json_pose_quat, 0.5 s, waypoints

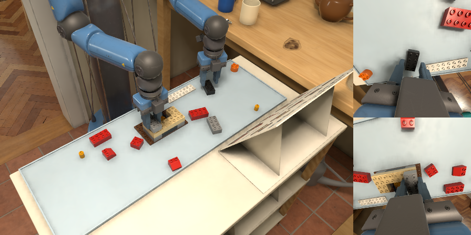R 434 -145 78, 0 0 -100, -1 -100 0, 30. L 379 156 53, 0 0 -100, -38 -92 0, 41. Base. Camera 974 -502 804, -51 44 -74, 63 78 3
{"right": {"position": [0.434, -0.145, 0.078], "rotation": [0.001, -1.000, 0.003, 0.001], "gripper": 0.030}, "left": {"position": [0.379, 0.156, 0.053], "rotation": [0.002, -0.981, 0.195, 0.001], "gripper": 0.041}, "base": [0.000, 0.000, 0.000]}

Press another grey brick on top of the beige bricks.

{"right": {"position": [0.433, -0.145, 0.067], "gripper": 0.001}}
